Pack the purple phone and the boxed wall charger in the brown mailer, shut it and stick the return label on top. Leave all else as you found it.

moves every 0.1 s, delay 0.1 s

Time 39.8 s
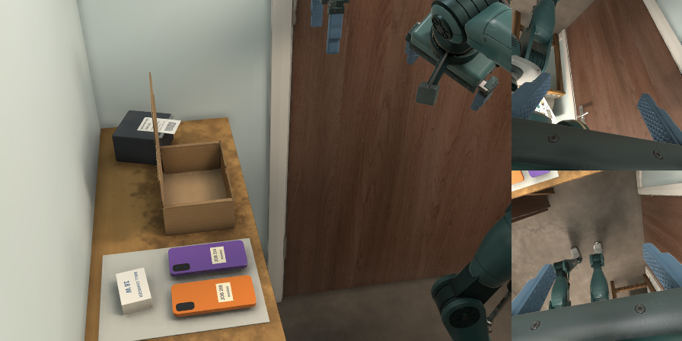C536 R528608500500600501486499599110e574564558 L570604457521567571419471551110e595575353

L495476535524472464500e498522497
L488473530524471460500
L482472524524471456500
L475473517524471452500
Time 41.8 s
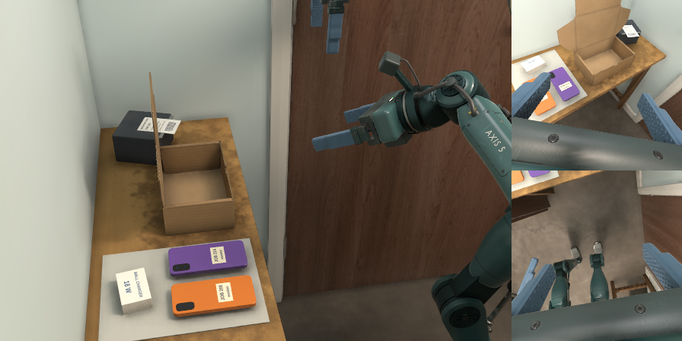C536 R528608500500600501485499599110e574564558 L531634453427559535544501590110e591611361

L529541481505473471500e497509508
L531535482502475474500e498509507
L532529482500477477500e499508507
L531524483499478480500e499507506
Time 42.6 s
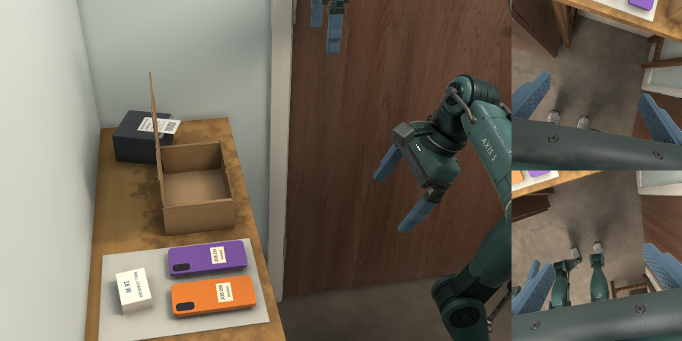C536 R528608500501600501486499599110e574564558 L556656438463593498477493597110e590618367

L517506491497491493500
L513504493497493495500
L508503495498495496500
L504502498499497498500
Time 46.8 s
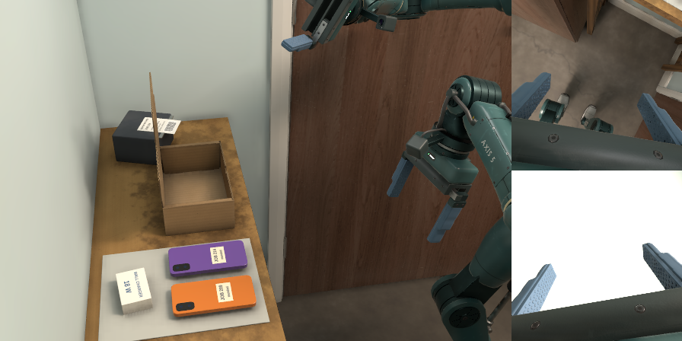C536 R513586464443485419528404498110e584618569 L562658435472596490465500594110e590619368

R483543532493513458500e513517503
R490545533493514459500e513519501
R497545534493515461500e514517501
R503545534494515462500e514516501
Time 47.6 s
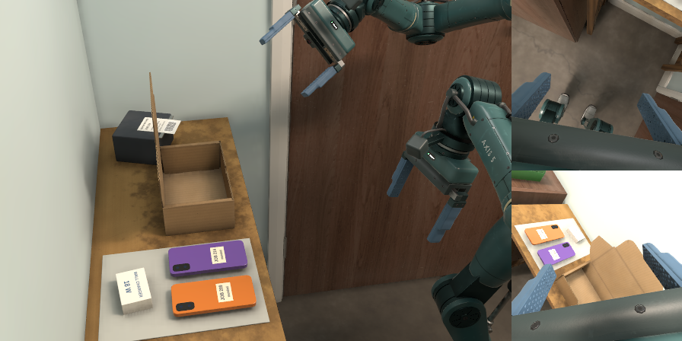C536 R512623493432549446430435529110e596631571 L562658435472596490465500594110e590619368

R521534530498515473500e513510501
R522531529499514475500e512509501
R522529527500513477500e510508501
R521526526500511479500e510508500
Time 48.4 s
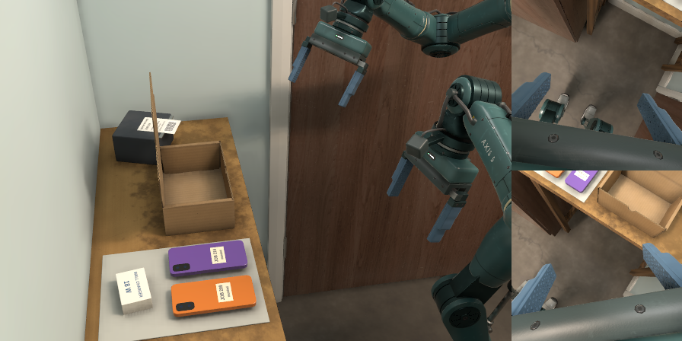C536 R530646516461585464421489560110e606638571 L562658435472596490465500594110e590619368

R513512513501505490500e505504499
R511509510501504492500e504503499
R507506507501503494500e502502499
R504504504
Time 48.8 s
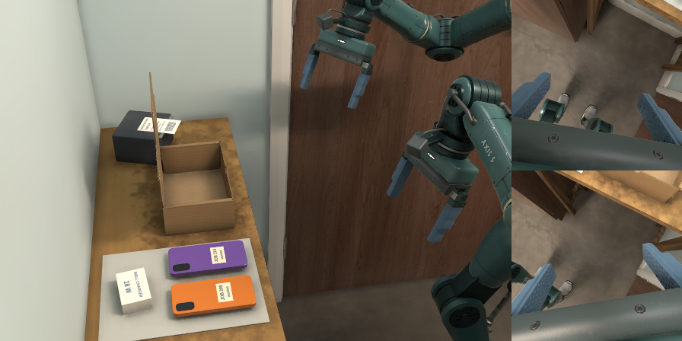C536 R535651521471590468424498565110e608640571 L562658435472596490465500594110e590619368

R502502502
R501500501500500499500
hold
R499500500
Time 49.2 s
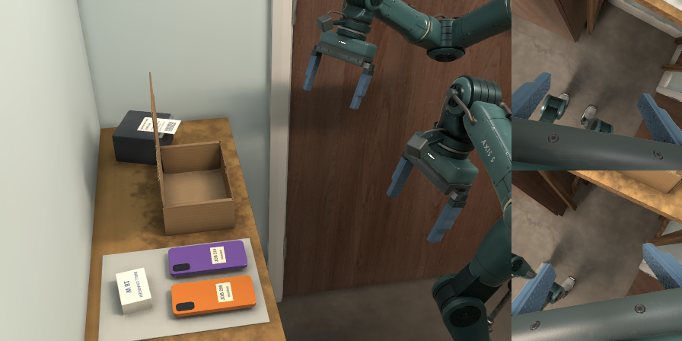C536 R536652522472591468425500566110e608639571 L562658435472596490465500594110e590619368

hold
B505500498
B515499493
L499501500500500499500 B528498488
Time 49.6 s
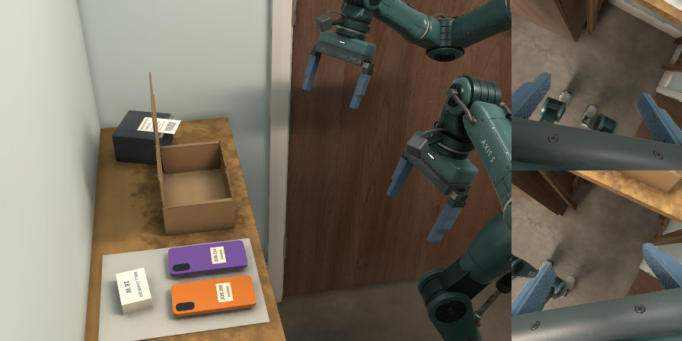C536 R535651522472591468425500566110e606639571 L561658435472595490465500594110e587619368

L498501500 B540497483
B551496479
B558495475
B563495473
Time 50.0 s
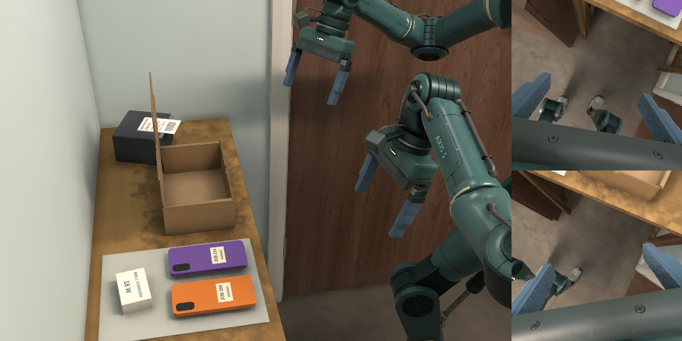C536 R520651527470591470429500570110e592639573 L541658439472596491470500595110e561619371

B564495472
B564494473
B560495474
B554495477
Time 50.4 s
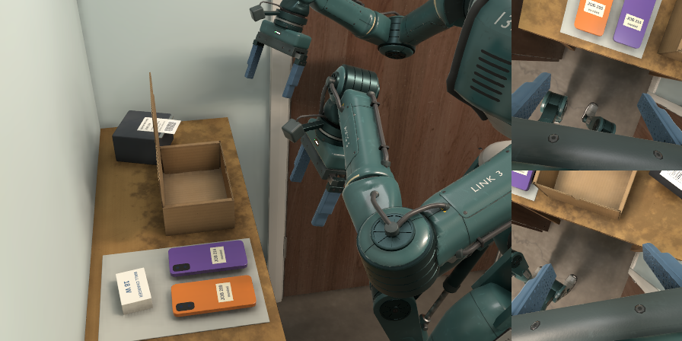C536 R498652537468591472435500576110e574639576 L512658447472596494478500598110e526619378

B546496480
B536497485
B524499490
B511500495
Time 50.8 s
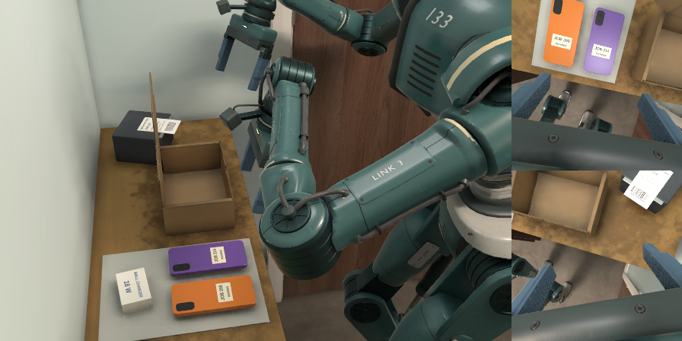C536 R484652545467591474439501579110e563639579 L492658454472596495483500599110e506619383

hold
hold
L500500500
hold
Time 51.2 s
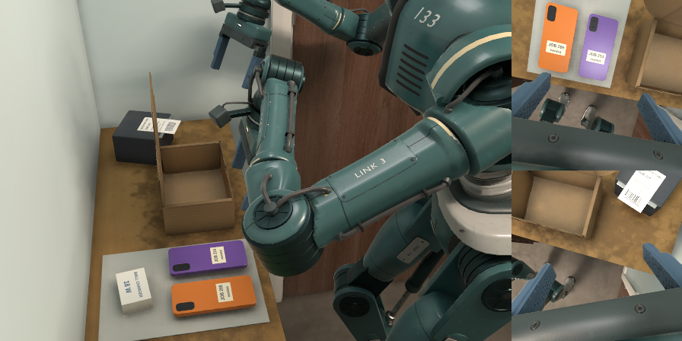C536 R484652545467591474439500579110e563639579 L492658455471596495484500599110e506619383

hold
hold
L498506500500500499476e499496498
L495514499e498492496
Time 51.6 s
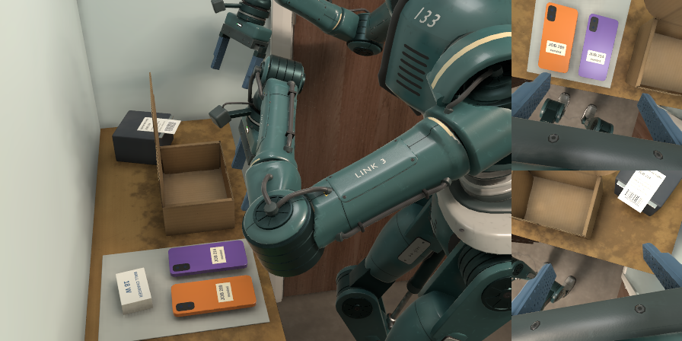C536 R483652545467591474439500579110e563639579 L491659455471596495484500599110e505619383

L490524498500500497500e501498494
L486533497501500496500e506509495
L484541497501500495500e508514495
L483544497501500496500
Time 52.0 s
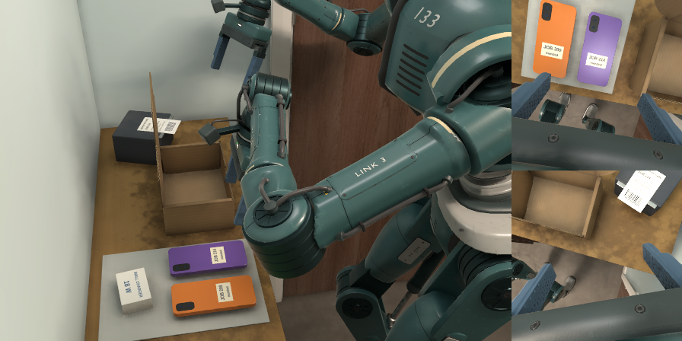C536 R483652545467591474439500579110e563639579 L487670454476597496484500599108e507621381

L483542497501500496500
L485538497501500496500
L488528497501500497500
L493518498500500498500
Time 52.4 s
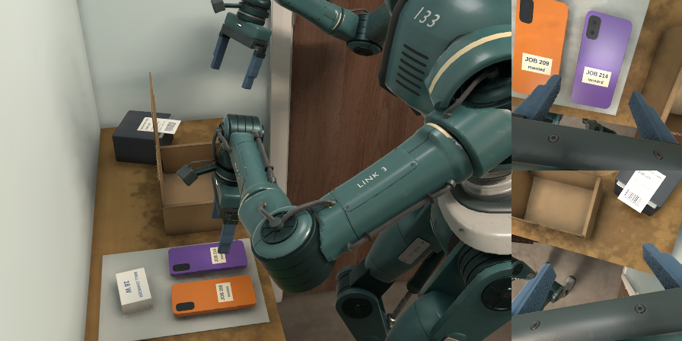C536 R483652545467591474439500579110e563639579 L480688452483598496483501599086e509626382

L497508500
hold
hold
hold
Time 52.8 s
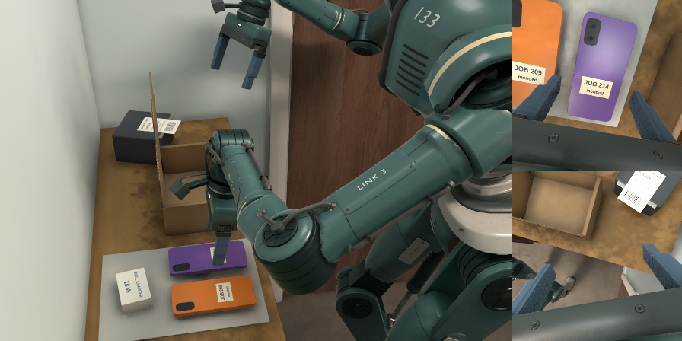C536 R483652545467591474439500579110e563639579 L479691452484599496484501599086e510627383

hold
L493503499
L488508498
L489515499
L494521500
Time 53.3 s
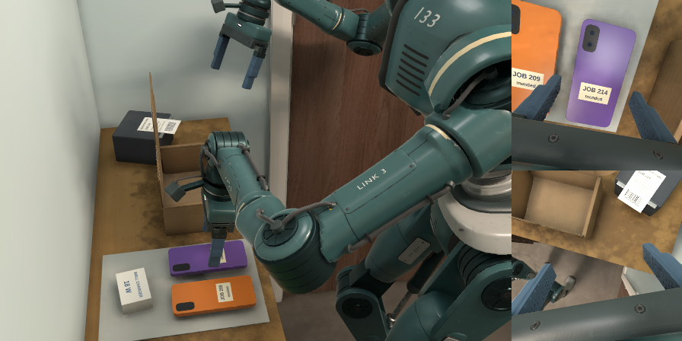C536 R483652545467591474439500579110e563639579 L475693452484599496483501599086e510628384

L498518500
L500511500
L500505500
hold
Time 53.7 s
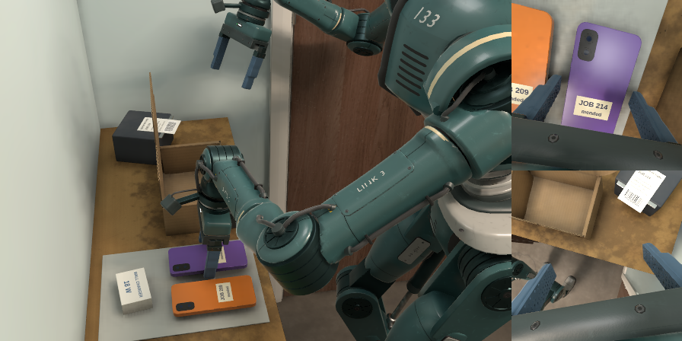C536 R483652545467591474439500579110e563639579 L474699452484599496484501599086e511630386

L500500500
L500500500500500499473
hold
hold
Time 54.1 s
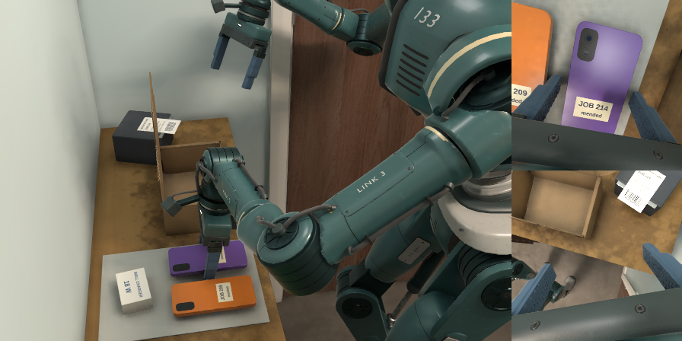C536 R483652545467591474439500579110e563639579 L474700452485599496484501599081e511630386

L500499500
hold
hold
hold
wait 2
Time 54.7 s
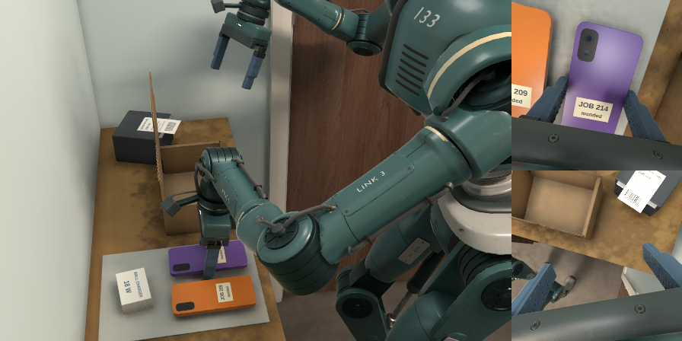C536 R483652545467591474439500579110e563639579 L474700452485599496484501599069e510630386

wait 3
L501494500
L501487500500501500500
L502480501500504501500
L503476503500508500500
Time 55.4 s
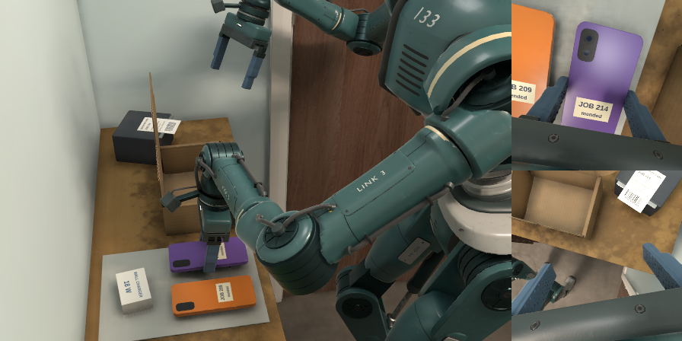C536 R483652545467591474439500579110e563639579 L475695452484599497486501599069e510628384

L505475506500512500500
L506476508500515500500
L506480510500517500500
L504484513500518500500
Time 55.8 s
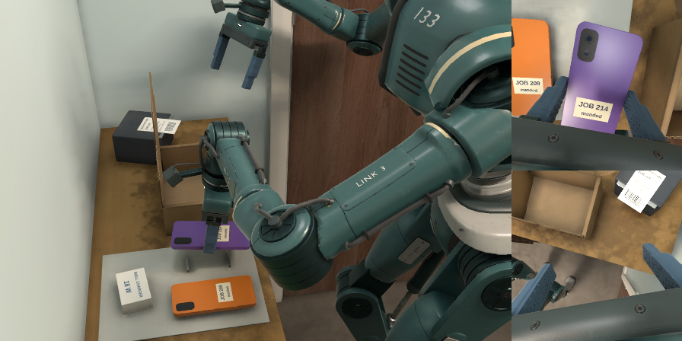C536 R483652545467591474439500579110e563639579 L477685455484599500507501600069e508624383

L502488517500518500500
L500491520500518500500
L498493523501518500500
L497494524501518500500
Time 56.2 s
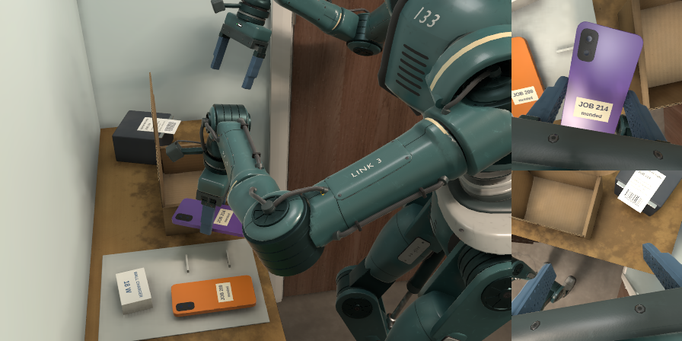C536 R483652545467591474439500579110e563639579 L477681463485599505534500594069e505622388

L496495523500518500500
L497495523500518500500
L496496523500518500500
L495497523501518500500e494493519
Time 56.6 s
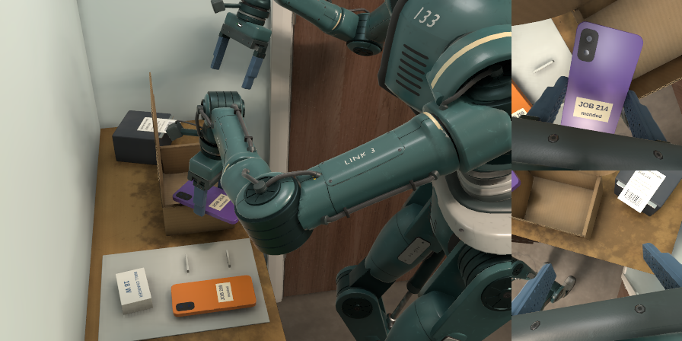C536 R483652545467591474439500579110e563639579 L476679473488599509558500582069e503620396

L493498523501518500500e494492519
L492500523500518501500
L492500523500518501500
L492500522500518500500
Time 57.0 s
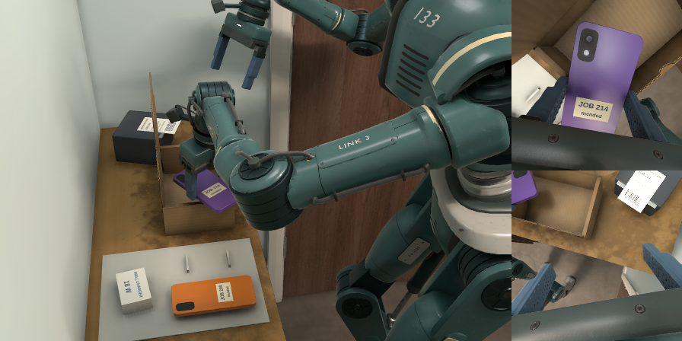C536 R483652545467591474439500579110e563639579 L473679483490599513577500563069e501618405

L493500522501518500500
L493500522501519500500
L492500522500519500500
L492500522500518501500
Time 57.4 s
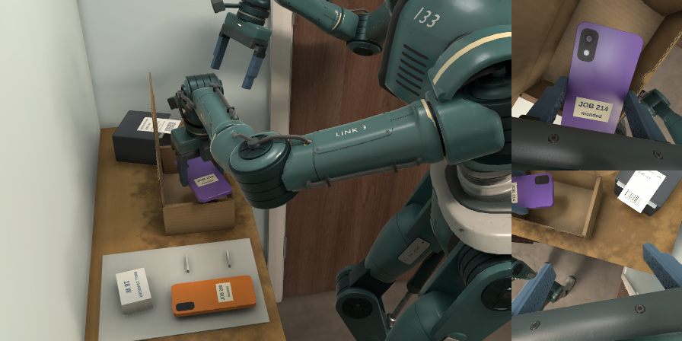C536 R483652545467591474439500579110e563639579 L469680492495599515592498540069e501617415

L493500521501516501500
L494500518501514500500
L496499512500510500500
L497499508500506501500
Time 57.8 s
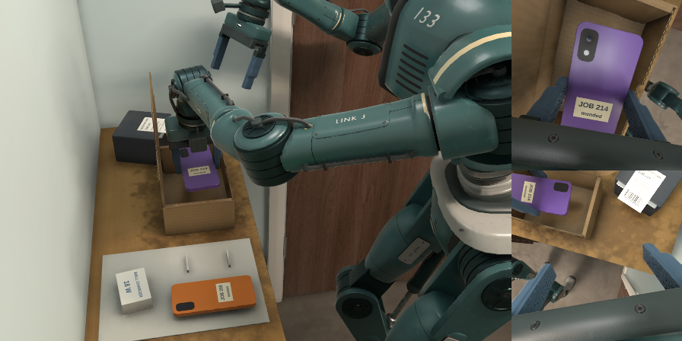C536 R483652545467591474439500579110e563639579 L467680500498599517598498520069e502616425

L498499503500503501500
hold
L500500500
hold
L500502500
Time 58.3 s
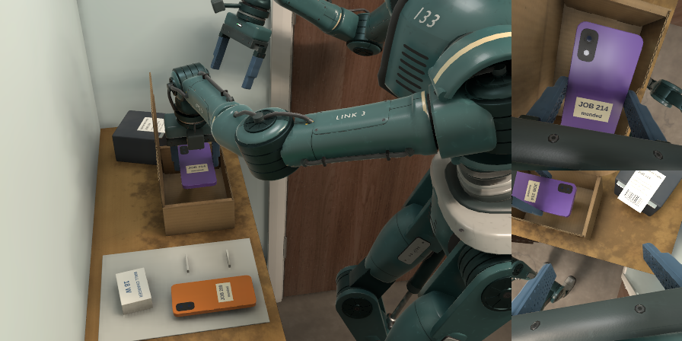C536 R483652545467591474439500579110e563639579 L466680501498599517599499517069e503616426

L500510500500501500500
L500521500
L499533501500501500500
L499539501
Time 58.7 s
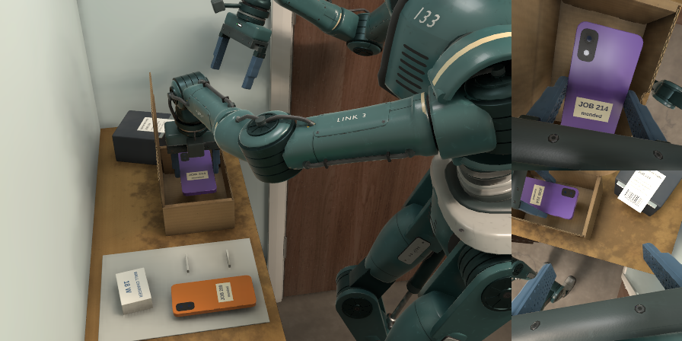C536 R483652545467591474439500579110e563639579 L466688501499599517599499516069e505619429

L500534500
L500525500
L500515500
L501508500
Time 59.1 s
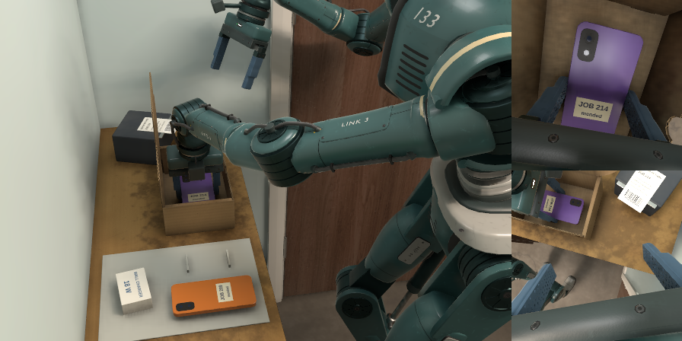C536 R483652545467591474439500579110e563639579 L466700501499599517599499516069e509624434

hold
L500501500500500500511
hold
hold
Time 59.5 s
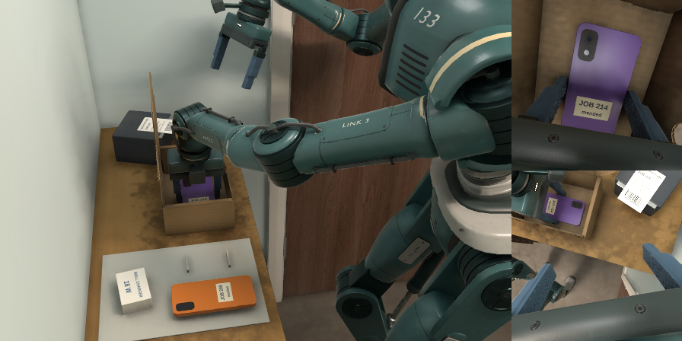C536 R483652545467591474439500579110e563639579 L466701501498599517599499516080e509624434

hold
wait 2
L500493500
L500484499e492491492
L499470499
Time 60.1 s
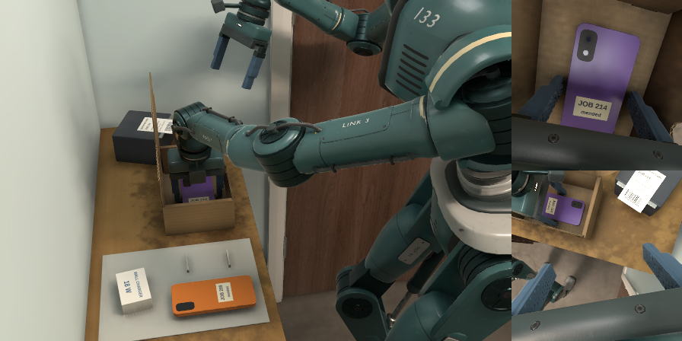C536 R483652545467591474439500579110e563639579 L466699501498599517599499516080e508623432

L500461497
L503461488
L506467477500499499500
L508477464500498499500
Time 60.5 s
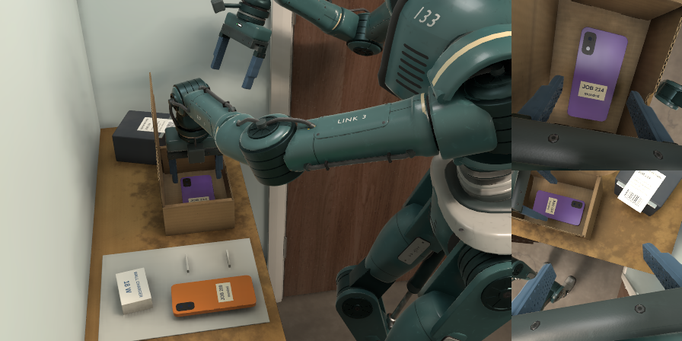C536 R483652545467591474439500579110e563639579 L467684498498599517599499516080e502617421

L510488454500498500500e494496445
L511495447500497500500e498497443
L511499444500497499497
L509502443500497499500
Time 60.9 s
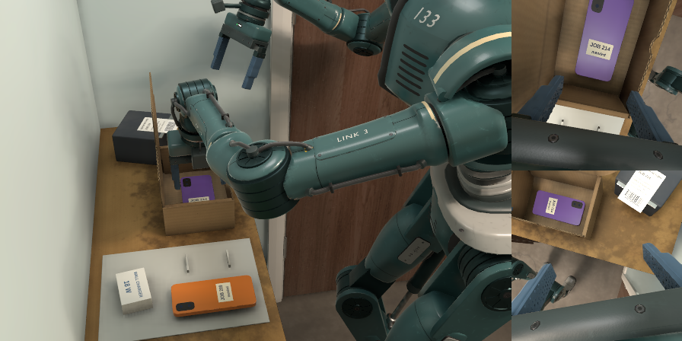C536 R483652545467591474439500579110e563639579 L471678478497598517598499520080e501616397

L506505443499498499500
L501507445499498499500
L495509448500497499500
L483510454500497500500
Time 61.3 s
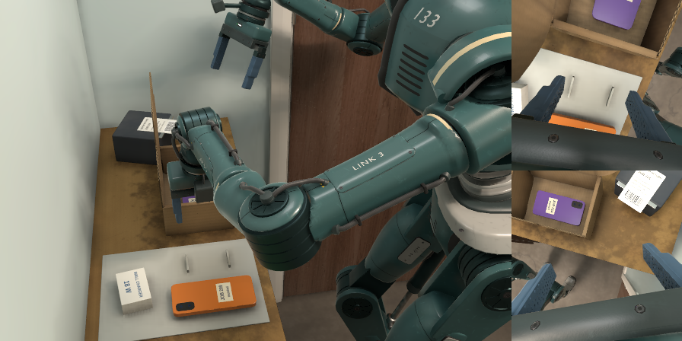C536 R483652545467591474439500579110e563639579 L472680454497599517597499523077e507616376

L472511460500497500500e507496484
L463513465500497500500
L457514468500497500500
L458514471
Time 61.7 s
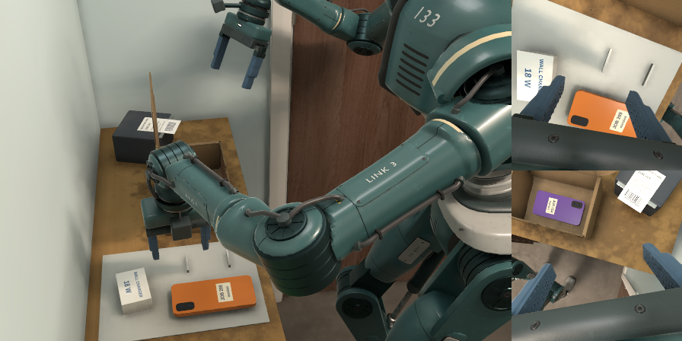C536 R483652545467591474439500579110e563639579 L460685438497598517596498528077e509616373

L462512475500498500500
L472509481
L483505488499499501500
L492502495499499501500
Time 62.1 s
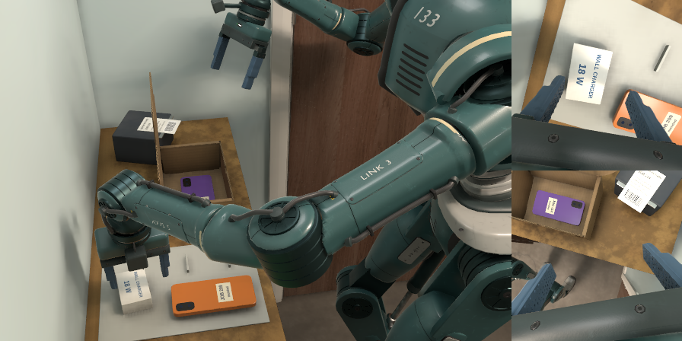C536 R483652545467591474439500579110e563639579 L445690428497598517595498530077e507617378

L497500499
hold
hold
L499503506
L498508511
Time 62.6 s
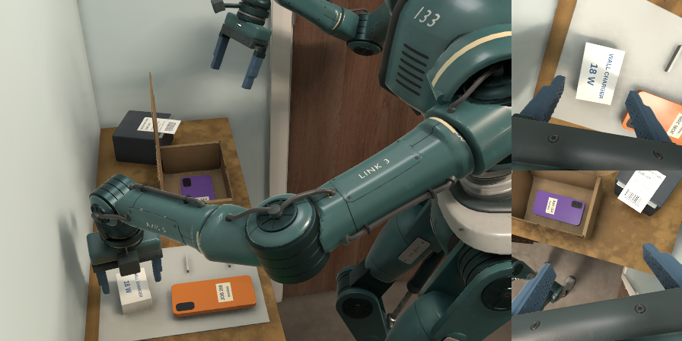C536 R483652545467591474439500579110e563639579 L444690428496599517595499531077e506617379

L499516510
L500521505
L500519501
L500512501
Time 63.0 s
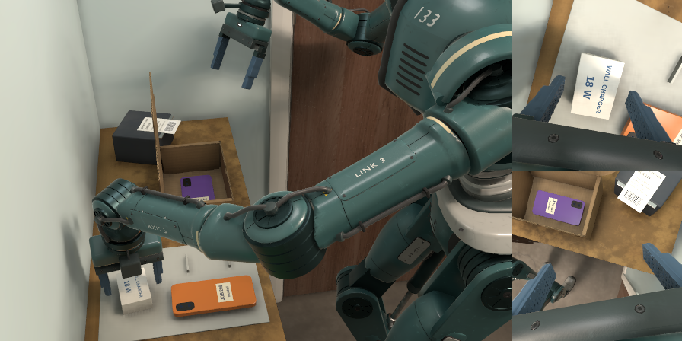C536 R483652545467591474439500579110e563639579 L444697431496599516595499531077e506621384

L500505500
hold
hold
L500500500500500500464
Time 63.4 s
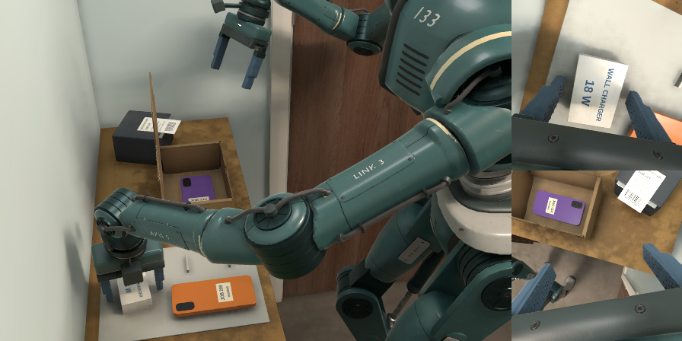C536 R483652545467591474439500579110e563639579 L444699431496599517595499531077e506622384

hold
hold
hold
hold
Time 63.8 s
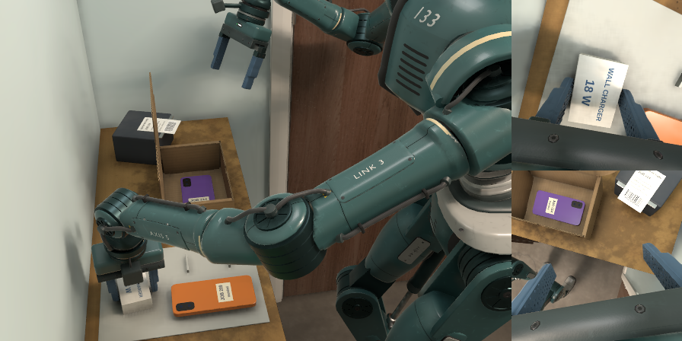C536 R483652545467591474439500579110e563639579 L444699431496599517595499531052e506622384

hold
hold
hold
L501494501
L503487502
